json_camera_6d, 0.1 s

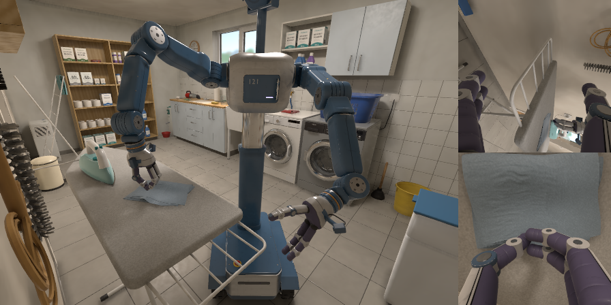R -277 119 739, 12 89 44, 97 -2 -24, 0, tips 0 -13 146, 12 -3 138, -12 -4 138. L 136 213 537, -85 50 -19, -37 -81 -45, 126, tips 0 76 146, 12 -74 147, -12 -74 147. Camera 1296, 0 -94 -34
{"right": {"position": [-0.277, 0.119, 0.739], "rotation": [0.202, -0.458, 0.866, 0.972, -0.016, -0.235], "gripper": 0.000, "thumb": [0.000, -0.013, 0.146], "index": [0.012, -0.003, 0.138], "middle": [-0.012, -0.004, 0.138]}, "left": {"position": [0.136, 0.213, 0.537], "rotation": [0.377, 0.316, -0.871, -0.373, -0.809, -0.454], "gripper": 0.126, "thumb": [0.000, 0.076, 0.146], "index": [0.012, -0.074, 0.147], "middle": [-0.012, -0.074, 0.147]}}

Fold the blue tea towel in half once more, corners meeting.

{"right": {"position": [-0.246, 0.118, 0.736], "rotation": [0.276, -0.422, 0.864, 0.959, 0.060, -0.277], "gripper": 0.000, "thumb": [0.000, -0.013, 0.146], "index": [0.012, -0.003, 0.138], "middle": [-0.012, -0.004, 0.138]}, "left": {"position": [0.136, 0.212, 0.537], "rotation": [0.377, 0.315, -0.871, -0.372, -0.810, -0.453], "gripper": 0.126, "thumb": [0.000, 0.075, 0.145], "index": [0.012, -0.073, 0.147], "middle": [-0.012, -0.073, 0.147]}}
